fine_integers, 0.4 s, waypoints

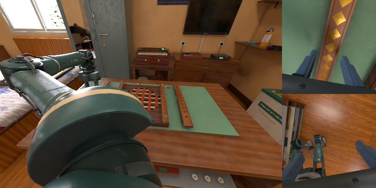R 350 -329 1141, 0 0 -100, 0 -100 0, 110. L 21 720 862, -6 -9 -99, 81 -58 1, 51. Base. Head 66 35. Camera 65 80 1230, 34 75 -57, 91 -41 0
35013,-32898,114147,-31411,5,-6,11000,2093,71990,86191,27439,14040,-1507,5119,0,0,0,11489,6074

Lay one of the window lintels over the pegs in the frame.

35013,-32877,114162,-31414,5,-5,11000,1982,71753,83095,27457,14065,-1501,5119,-15,9,-1,11487,6074
